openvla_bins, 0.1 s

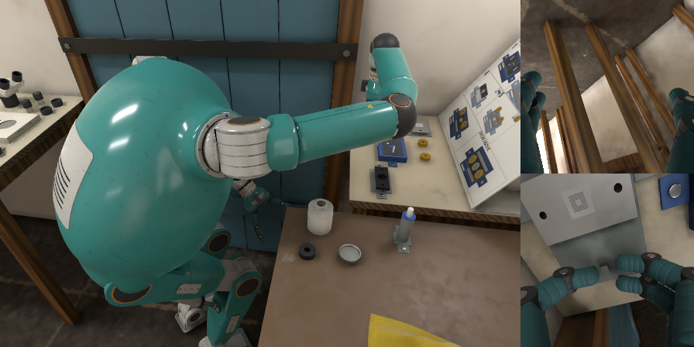R 343 -156 1099, 5 77 63, -44 58 -68, 15, tips 0 -16 129, 12 15 131, -12 15 131. L 59 173 1212, 63 76 16, 75 -65 12, 126, tips 0 75 145, 12 -74 147, -12 -74 147. Base. Camera 1353, -5 -78 -63

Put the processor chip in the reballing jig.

128 127 129 129 146 142 30 128 128 128 128 128 128 128 128 128 128 128 128 128 128 128 255 128 128 128 128 128 128 128 128 128 128 128 128
